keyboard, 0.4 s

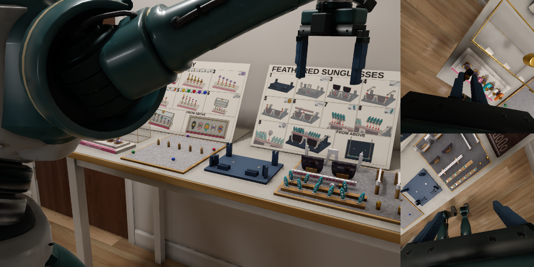R 248 80 680, 0 100 0, 61 0 -79, 110. L -388 275 1169, 0 100 0, 100 0 -8, 17. Base. Camera 376, 0 28 96, 100 -1 0

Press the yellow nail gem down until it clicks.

L> r6 x17
